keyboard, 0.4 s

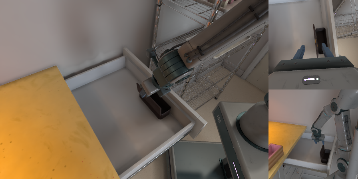R 71 466 387, -17 90 40, 85 -8 53, 60. Camera 651, 2 77 64, 100 -2 0

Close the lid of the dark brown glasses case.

> d5 f24 w3 q1 l6
